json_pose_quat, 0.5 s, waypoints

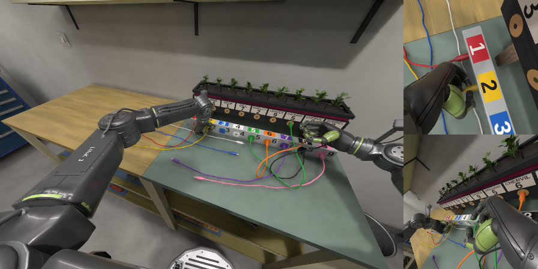R 530 -262 183, -2 98 -21, 100 2 -1, 9, tips 17 30 106, 18 65 108, 6 43 74, -9 40 66, -21 39 59. L 648 86 30, 34 -54 -77, -6 -83 56, 0, tips 15 -37 105, 18 -59 108, 7 -45 63, -11 -43 56, -22 -42 51. Base. Camera 101 16 505, 72 15 -67, 20 -98 0
{"right": {"position": [0.530, -0.262, 0.183], "rotation": [0.450, -0.547, -0.552, -0.439], "gripper": 0.009, "thumb": [0.017, 0.030, 0.106], "index": [0.018, 0.065, 0.108], "middle": [0.006, 0.043, 0.074], "ring": [-0.009, 0.040, 0.066], "little": [-0.021, 0.039, 0.059]}, "left": {"position": [0.648, 0.086, 0.030], "rotation": [0.292, 0.940, 0.022, 0.176], "gripper": 0.000, "thumb": [0.015, -0.037, 0.105], "index": [0.018, -0.059, 0.108], "middle": [0.007, -0.045, 0.063], "ring": [-0.011, -0.043, 0.056], "little": [-0.022, -0.042, 0.051]}, "base": [0.000, 0.000, 0.000]}

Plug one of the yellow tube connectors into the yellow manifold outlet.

{"right": {"position": [0.533, -0.263, 0.181], "rotation": [0.451, -0.548, -0.552, -0.439], "index": [0.017, 0.064, 0.108], "ring": [-0.010, 0.040, 0.065], "little": [-0.022, 0.039, 0.059]}, "left": {"position": [0.646, 0.086, 0.029], "rotation": [0.293, 0.939, 0.019, 0.180], "gripper": 0.004, "thumb": [0.014, -0.033, 0.107], "index": [0.018, -0.062, 0.108], "middle": [0.007, -0.045, 0.062]}, "base": [0.001, 0.000, -0.001]}
